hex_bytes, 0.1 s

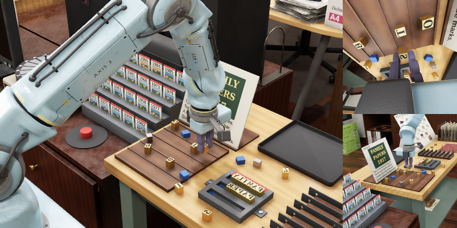R 73 723 1018, 1 100 0, 76 -1 65, 16. Base. Camera 769, 0 53 85, 100 1 0

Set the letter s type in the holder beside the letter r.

7D07EA7BD8037FD995DB9800800800
